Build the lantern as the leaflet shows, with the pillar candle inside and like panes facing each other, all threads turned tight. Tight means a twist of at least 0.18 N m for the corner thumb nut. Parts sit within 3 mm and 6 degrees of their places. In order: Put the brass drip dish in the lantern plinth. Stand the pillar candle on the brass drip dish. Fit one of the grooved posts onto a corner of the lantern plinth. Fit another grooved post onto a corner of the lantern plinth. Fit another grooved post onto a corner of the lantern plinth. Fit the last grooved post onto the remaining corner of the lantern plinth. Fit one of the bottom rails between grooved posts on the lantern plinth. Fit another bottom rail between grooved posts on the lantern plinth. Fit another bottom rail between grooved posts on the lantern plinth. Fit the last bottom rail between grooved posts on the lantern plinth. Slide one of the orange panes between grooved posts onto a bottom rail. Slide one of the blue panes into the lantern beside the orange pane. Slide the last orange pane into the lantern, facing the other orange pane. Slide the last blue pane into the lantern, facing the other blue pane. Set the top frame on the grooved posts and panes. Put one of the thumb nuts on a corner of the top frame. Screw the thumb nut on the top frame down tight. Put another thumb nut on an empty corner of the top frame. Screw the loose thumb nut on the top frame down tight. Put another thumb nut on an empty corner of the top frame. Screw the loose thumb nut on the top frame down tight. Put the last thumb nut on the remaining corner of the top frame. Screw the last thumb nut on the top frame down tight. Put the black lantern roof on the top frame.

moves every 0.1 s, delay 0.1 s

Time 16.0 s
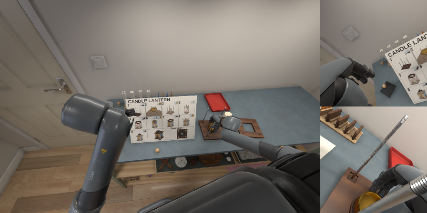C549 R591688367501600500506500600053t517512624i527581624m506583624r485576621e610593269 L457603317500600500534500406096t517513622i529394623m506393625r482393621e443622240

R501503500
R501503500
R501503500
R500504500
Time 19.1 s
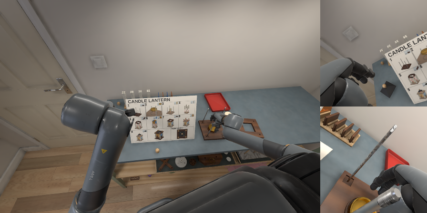C549 R591678367501600500506500600070t517503624i527590625m506590625r484590621e614586268 L457603317500600500534500406096t517513622i529394623m506393625r482393621e443622240

R500447500
R500449500e515450505
R499452500
R499460501
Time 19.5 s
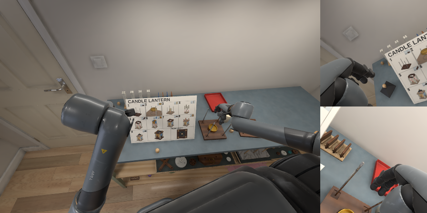C549 R591656367501600501506499600070t517503624i527590625m506590625r484590621e621565269 L457603317500600500534500406096t517513622i529394623m506393625r482393621e443622240

R499472500
R499484500
R500493500
hold
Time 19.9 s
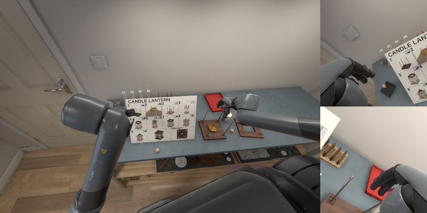C549 R591648367501600500506500600070t517503624i527590625m506590625r484590621e622557270 L457603317500600500534500406096t517513622i529394623m506393625r482393621e443622240

hold
hold
R498501513500498500500t500502500i500499500m500499500r500499500
R496503527500497500500t500507500i500496500m500498500
R496508544500497500500t500502500i500498500m500499500e488533526
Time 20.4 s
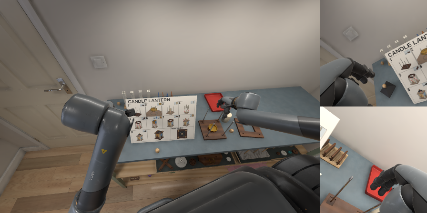C549 R590648371501600500504500600069t517504624i527589625m506590625r484590621e621559275 L457603317500600500534501406096t517513622i529394623m506393625r482393621e443622240

R497516556500497500500t500499500i500501500e480546534
R499522561500496500500i500502500e472543541
R506524559500495500500i500501500e466535543
R521527546501493500500
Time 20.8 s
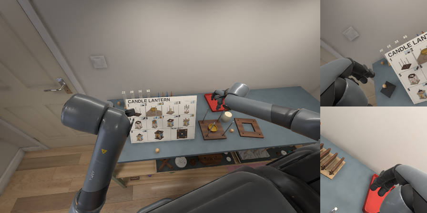C549 R590656394501600499499501600067t517505624i527589625m506589625r484589621e609576291 L457603317500600500534500406096t517513622i529394623m506393625r482393621e443621240

R537529528501492500500
R548526500501494500500
R552521476501495500500
R549515464501495500500
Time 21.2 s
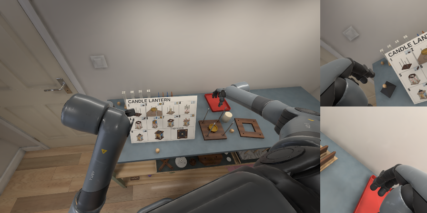C549 R607668401500600499488501599068t517505624i527589625m506589625r484589621e603581297 L457603317500600500534500406096t517513622i529394623m506393625r482393621e443622239

R539509465501496500500
R526506473500497500500
R515504482500498500500
R507501492
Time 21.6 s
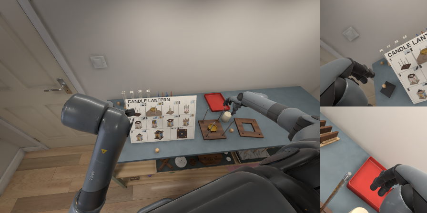C549 R620672390500600500483500598068t517505624i527589625m506589625r484589621e607580291 L457603317500600500534500406096t517513622i529394623m506393625r482393621e442622240

R502500498
hold
hold
R499509499
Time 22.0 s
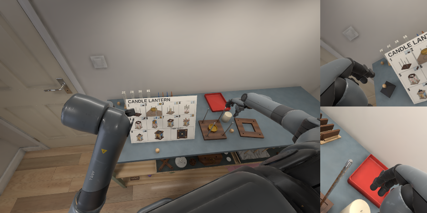C549 R623672387500600500482500598068t517505624i527589625m506589625r484589621e609580289 L457603317500600500534500406096t517513622i529394623m506393625r482393621e443622240

R497517499
R496522500
R497522501
R499519500
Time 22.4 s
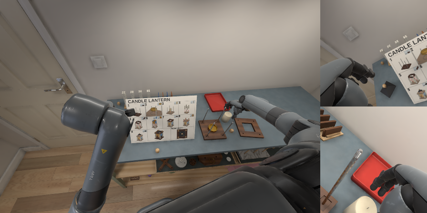C549 R622678387500600500482500598068t517505624i527589625m506589625r484589621e605585291 L457603317500600500534500406096t517513622i529394623m506393625r482393621e443622240

R500514500
hold
R500502500
hold
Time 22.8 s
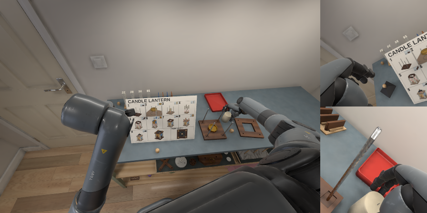C549 R622685387500600500482500598068t517505624i527589625m506589625r484589621e600589294 L457603317500600500534500406096t517513622i529394623m506393625r482393621e443622240

hold
Rt500502500i500497500m500497500r500498500
Rt500508500i499492500m500492500r501492500
Rt500511500i499488500m500488500r501488500
Rt500511500i499489500m500489500r501488500
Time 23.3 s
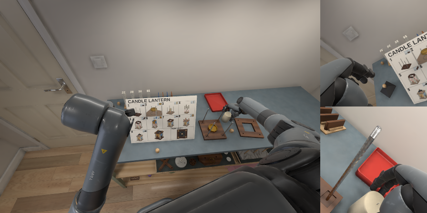C549 R622685387500600500482500598063t517507624i527586625m506586625r484587621e600589294 L457603317500600500534500406096t517513622i529394623m506393625r482393621e443622240

Rt500503500i500495500m500495500r500495500
Rt500502500i500497500m500497500r500497500
Rm500499500r500495500
Rt501507499i500496499m500498499
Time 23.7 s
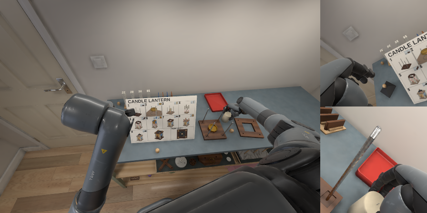C549 R622685387500600500482500598046t517514624i526577625m506577625r485575621e600589294 L457603317500600500534500406096t517513622i529394623m506393625r482393621e443622240

Rt501512498i500493499m500497499
hold
Rt501513498i499491499m500494499r500497500
hold
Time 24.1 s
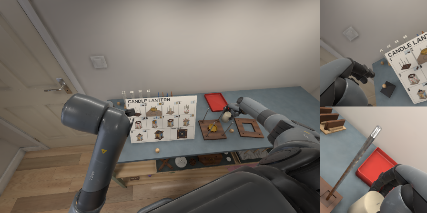C549 R622685387500600500482500598044t517516623i526576625m506577624r485571621e600589294 L457603317500600500534500406096t517513622i529394623m506393625r482393621e443622240

hold
R499487501499498500500
R497473502499495500500
R490458508500489500500
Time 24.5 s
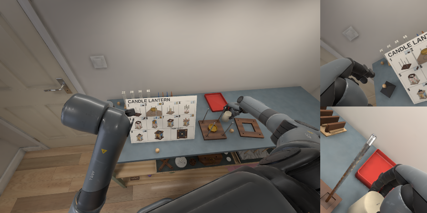C549 R621679388500600499479501598043t517516623i526576625m506576624r485569621e603586292 L457603317500600500534500406096t517513622i529394623m506393625r482393621e443622240

R481448513500483500500e514473501
R472444516500478500500e509474507
R465445515500475501500e504479509
R461447508500472501500e503481507
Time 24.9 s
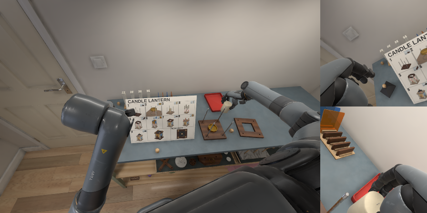C549 R610657394500600500450501586043t517516623i526576625m506576624r485569621e608575294 L457603317500600500534500406096t517513622i529394623m506393625r482393621e443622240

R461448498500470501500e505480503
R465455483499469501500
R470464470499467501500
R479480458499467501500
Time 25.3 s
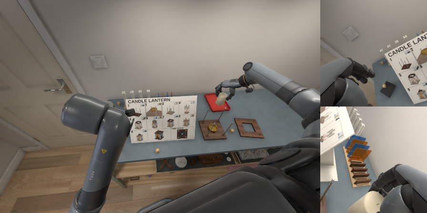C549 R595638388501600499416501554043t517516623i526576625m506576624r485569621e612567292 L457603317500600500534500406096t517513622i529394623m506393625r482393621e443622240

R487497452499468501500
R494515456499471501500
R499527465499476502500
R501527478499484502500
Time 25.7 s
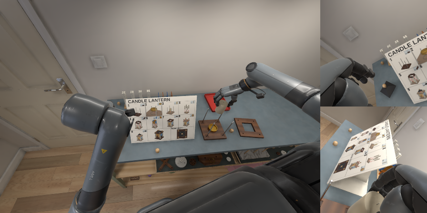C549 R591640371501600500402501518043t517516623i526576625m506576624r485569621e615565287 L457603317500600500534500406096t517513622i529394623m506393625r482393621e443622240

R501521490499491501500e496510504
R500511497499495500500
hold
hold
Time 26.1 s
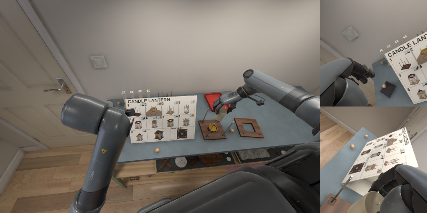C549 R591648367500600499400500505043t517516623i526576625m506576624r485569621e613569287 L457603317500600500534500406096t517513622i529394623m506393625r482393621e443622240

R500499499
hold
hold
R500510499501500499500
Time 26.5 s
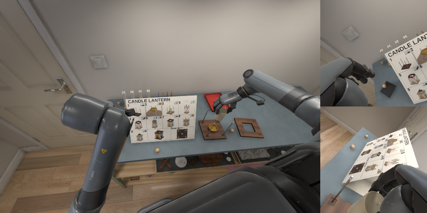C549 R592648367500600499400500505043t517516623i526576625m506576624r485569621e613570288 L457603317500600500534500406096t517513622i529394623m506393625r482393621e443622240

R500521498
R500531497501500499500
R500537499
R501540500
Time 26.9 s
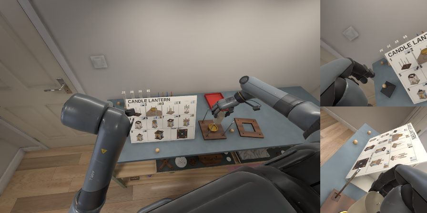C549 R592659366501600500400501505043t517516623i526576625m506576624r485569621e612574288 L457603317500600500534500406096t517513622i529394623m506393625r482393621e443622240

R500537500
R500528500
R500519500
R500509500
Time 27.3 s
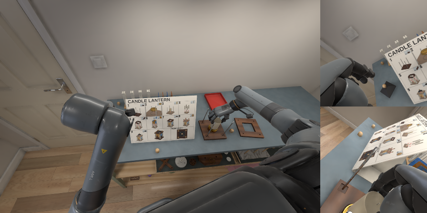C549 R592674366501600500400501505043t517516623i526576625m506576624r485569621e604585292 L457603317500600500534500406096t517513622i529394623m506393625r482393621e443621240

hold
hold
hold
hold
R499501500
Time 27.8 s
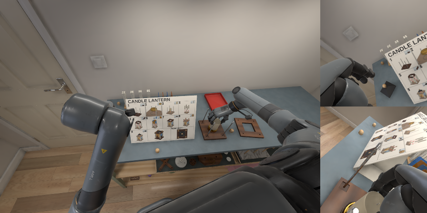C549 R592675366502600500400502505043t517516623i526576625m506576624r485569621e604586292 L457603317500600500534500406096t517513622i529394623m506393625r482393621e443622240

R499503500500500501500
R499504500
R499504500
R500504499
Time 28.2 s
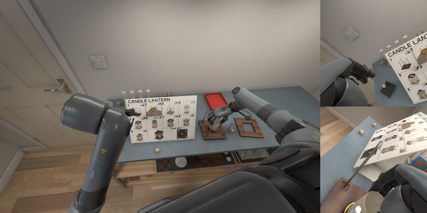C549 R592677366500600500400500505043t517516623i526576625m506576624r485569621e602587293 L457603317500600500534500406096t517513622i529394623m506393625r482393621e443622240

R500504499
R500505500
R500505500
R500504500
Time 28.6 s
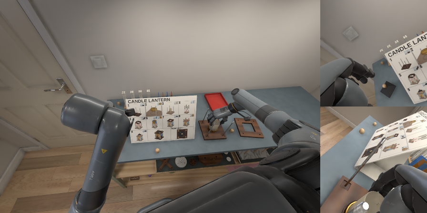C549 R592679366501600500400501505043t517516623i526576625m506576624r485569621e601588294 L457603317500600500534500406096t517513622i529394623m506393625r482393621e443622240

R500503500
hold
R500499499
hold
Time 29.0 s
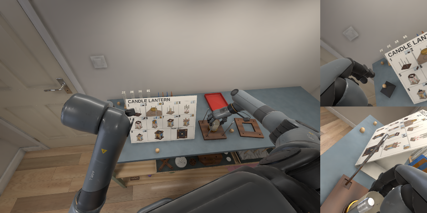C549 R592680366501600500400501505043t516516623i526575625m506576624r485569621e601589294 L457603317500600500534500406096t517513622i529394623m506393625r482393621e443622240

hold
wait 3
Rt501507500i500496500m500497500
Rt501500500i500499500m500499500
Rt500499500i500501500m500501500r500501500
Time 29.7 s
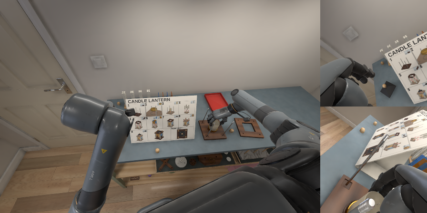C549 R592680366501600500400501505044t517515624i526576625m506576625r485569621e601589294 L457603317500600500534500406096t517513622i529394623m506393625r482393621e443622240

R500500500t500499500i500502500m500502500r500502500
Rt500499500i500503500m500503500r500503500
Rt500498500i500503500m500503500r500504500
Rt500492500i501508500m500508500r499513500
Rt500493500i501508500m500508500r499514500
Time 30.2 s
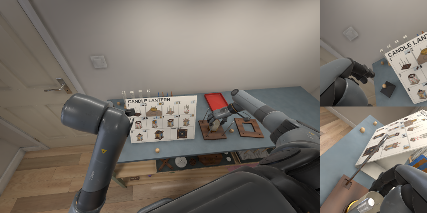C549 R592680366501600500400501505049t517513624i526579625m506579625r485572621e601589294 L457603317500600500534500406096t517513622i529394623m506393625r482393621e443622240

Rt500495500r499512500
hold
hold
hold
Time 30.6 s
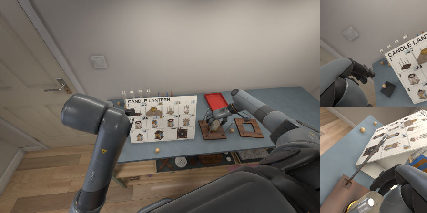C549 R592680366501600500400501505064t517506624i527586625m506587625r484587621e601589294 L457603317500600500534500406096t517513622i529394623m506393625r482393621e443622240

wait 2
R499495500
R499486500
R500475500
R500468499
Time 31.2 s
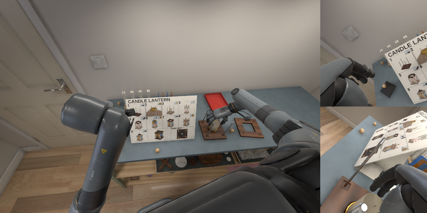C549 R591675366501600500400501505064t517506624i527586625m506587625r484587621e605585291 L457603317500600500534500406096t517513622i529394623m506393625r482393621e443622240

R500463500
R500462500
R500463500
R500465500e511478495
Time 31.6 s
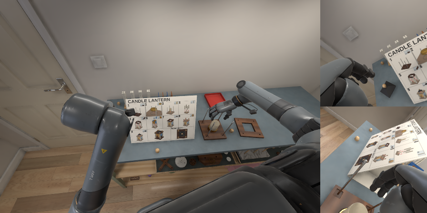C549 R592661366501600500400501505064t517506624i527586625m506587625r484587621e610579288 L457603317500600500534500406096t517513622i529394623m506393625r482393621e443622240

R500471500e508481497
R500479500e505487498
R500487500
R500494500
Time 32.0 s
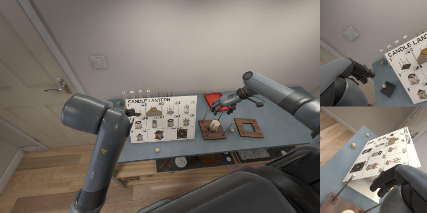C549 R592649366501600500400501505064t517506624i527586625m506587625r484587621e614571286 L457603317500600500534500406096t517513622i529394623m506393625r482393621e443622240

hold
hold
hold
Re499506499
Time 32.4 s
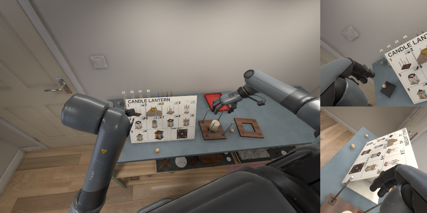C549 R592647366501600500400501505064t517506624i527586625m506587625r484587621e614570286 L457603317500600500534500406096t517513622i529394623m506393625r482393621e443622240

Re498513497
R500500500e497519495
Re495522495
Re495518496
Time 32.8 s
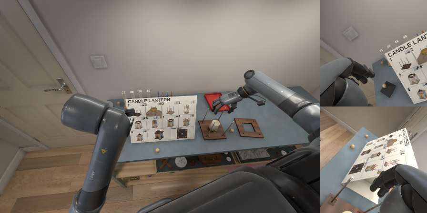C549 R592647366500600500400500505064t517506624i527587625m506587625r484587621e613575284 L457603317500600500534500406096t517513622i529394623m506393625r482393621e443621240

hold
hold
hold
R495491494500498500500
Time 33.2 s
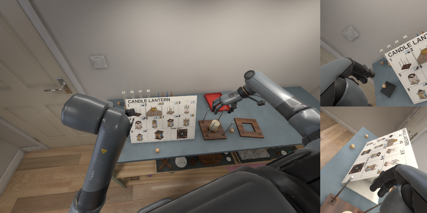C549 R592647366501600500400501505064t517506624i527587625m506587625r484587621e612580283 L457603317500600500534500406096t517513622i529394623m506393625r482393621e443622240

R489480489500495500500
R483467482500489500500
R478457476500485501500
R474452474499482501500
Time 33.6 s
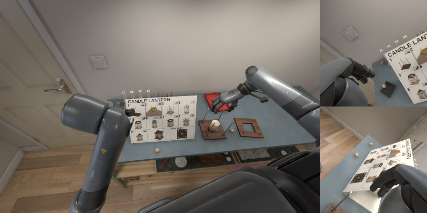C549 R585634359501600501400501490064t517506624i527587625m506587625r484587621e616573278 L457603317500600500534500406096t517513622i529394623m506393625r482393621e443622240

R473451473499481500500
R474451473499481500500
R475452474499481501500e504481499
R477457476499483501500
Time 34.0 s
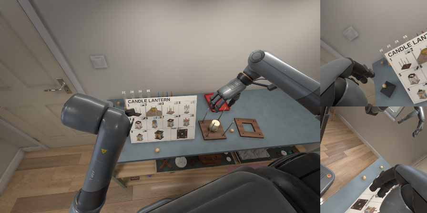C549 R575615349501600501406501466064t517506624i527587625m506587625r484587621e619567276 L457603317500600500534500406096t517513622i529394623m506393625r482393621e443622240

R481464480499486501500
R486474485499492501500
R491482491499496500500
R495491495
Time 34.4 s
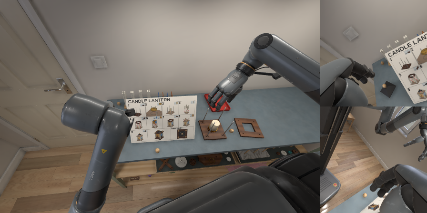C549 R567600340501600501414501450064t517506624i527587625m506587625r484587621e620562276 L457603317500600500534500406096t517513622i529394623m506393625r482393621e443622240

hold
hold
hold
R500500500
B498500495
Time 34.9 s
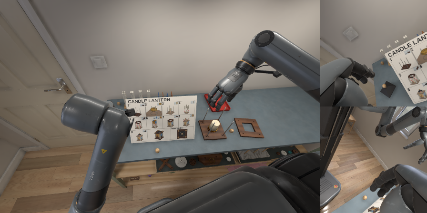C549 R566600340500600500414500449064t517506624i527587625m506587625r484587621e620561276 L457603317500600500534500406096t517513622i529394623m506393625r482393621e443622240

B496500485
B493500473
B490500462
R503499498 L503499498 B487501453
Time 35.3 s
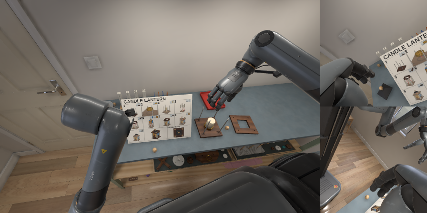C549 R567600340501600500414500449064t517506624i527587625m506587625r484587621e619561277 L457603317500600500534500406096t517513622i529394623m506393625r482393621e443621239

R503499498 B484501445
R502500498 B482501439
L500499499 B480501433
B479502426
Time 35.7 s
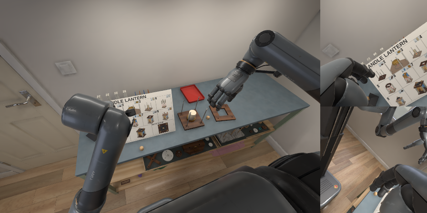C549 R567600340500600500414500449064t517506624i527587625m506587625r484587621e620562275 L457603317500600500534500406096t517513622i529394623m506393625r482393621e443621240

L500500499 B478502422
B477502420
B476502420
R500499498 L500499499 B477502420
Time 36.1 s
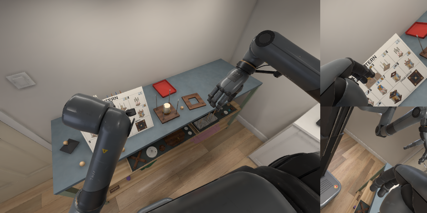C549 R567600340500600500414500449064t517506624i527587625m506587625r484587621e619562275 L457603317500600500534500406096t517513622i529394623m506393625r482393621e443621240

B478502423
R498499499500501500500 B478502427
B480502432
R499500500500500500500 B482501439
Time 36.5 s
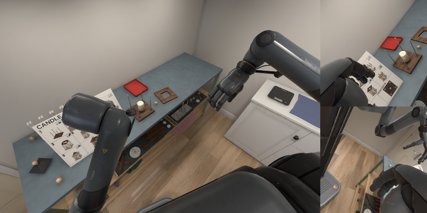C549 R567600340500600500413500450064t517506624i527587625m506587625r484587621e620562275 L458603317500600500534500406096t517513622i529394623m506393625r482393621e443621240

R499500501 B484501446
R498500501 B486501454
L498501500 B489501462
R498500501 B492501473
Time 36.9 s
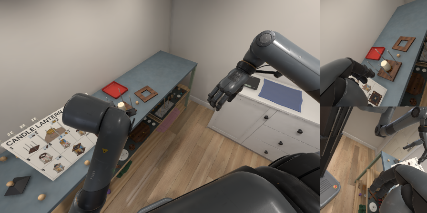C549 R567600340500600500413500450064t517506624i527587625m506587625r484587621e619562276 L457603317500600500534500406096t517513622i529394623m506393625r482393621e443622240

B495501483
R497500502 L497500501 B498501493
B505500497
B517500495
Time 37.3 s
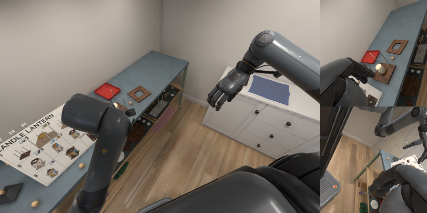C549 R566600340500600500413500450064t517506624i527587625m506587625r484587621e619562276 L457603317500600500534501406096t517513622i529394623m506393625r482393621e443622240

B530500489
B541500483
B550499478
R500502505 B557499476
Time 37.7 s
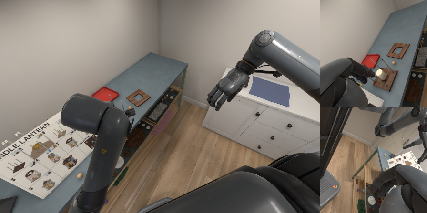C549 R566600340500600500413500450064t517506624i527587625m506587625r484587621e620562275 L457603317500600501534501406096t517513622i529394623m506393625r482393621e444622238

B561499476
L501500500 B562499477
B560499476
B556499478
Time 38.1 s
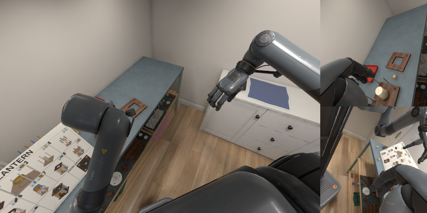C549 R567600340500600500413500450064t517506624i527587625m506587625r484587621e621562273 L457603317500600500534500406096t517513622i529394623m506393625r482393621e444622236

B548499481
B539499485
B528499490
R501498495 L501498495 B515499495
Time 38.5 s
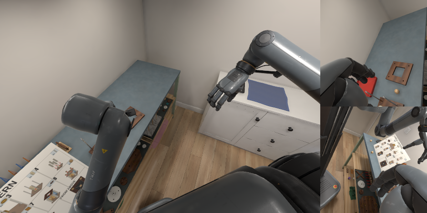C549 R567600340500600499413500450064t517506624i527587625m506587625r484587621e620562274 L458603317500600500534500406096t517513622i529394623m506393625r482393621e443621238

hold
hold
hold
hold
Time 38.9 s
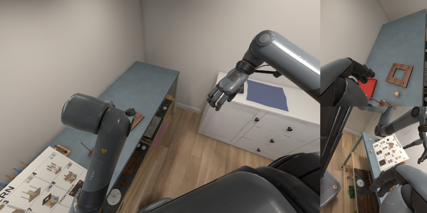C549 R566600340500600500413500450064t517506624i527587625m506587625r484587621e620562277 L457603317500600501534501406096t517513622i529394623m506393625r482393621e443622241

hold
hold
hold
hold
